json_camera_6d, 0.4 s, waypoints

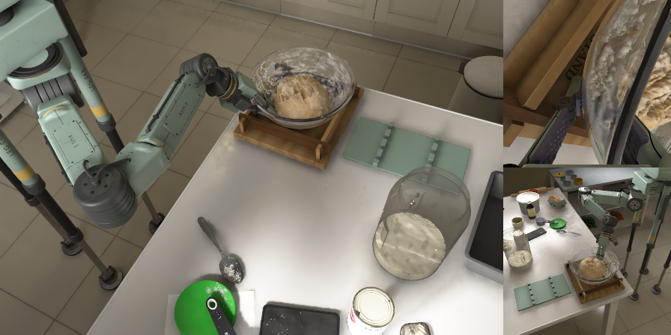R 43 -154 1166, 66 27 70, 68 -59 -42, 7. Base. Camera 912, -6 -59 -81
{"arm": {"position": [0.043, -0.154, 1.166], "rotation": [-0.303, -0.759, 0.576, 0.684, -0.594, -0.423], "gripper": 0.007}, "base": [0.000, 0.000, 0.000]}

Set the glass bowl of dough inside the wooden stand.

{"arm": {"position": [0.047, -0.150, 1.168], "rotation": [-0.295, -0.760, 0.579, 0.693, -0.587, -0.417], "gripper": 0.025}, "base": [0.000, 0.000, 0.000]}
